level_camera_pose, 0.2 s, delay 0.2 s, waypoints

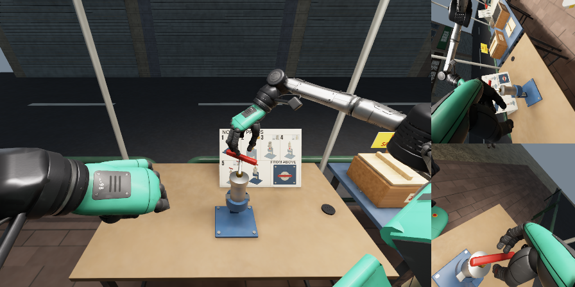R 88 323 496, 1 100 1, -95 1 -32, 27, tips 15 26 124, 24 68 126, 6 68 125, -10 40 66, -21 39 60. L -120 266 214, -12 86 49, -97 1 -25, 11, tips 15 -28 124, 15 -65 125, 6 -43 74, -10 -40 66, -21 -39 60. Base. Head -30 31. Camera 700, 0 52 85, 100 0 0
R522581374501600501405501468027t500500500i500500500m500500500r500500500l500500500 L470566304488586549403501475011t500500500i500500500m500500500r500500500l500500500 B500500500 E500500

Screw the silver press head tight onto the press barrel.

R522585374501600500436501424016t500504500i500493500m500494500 L470567304487586549403501474011r500500499 B500501500
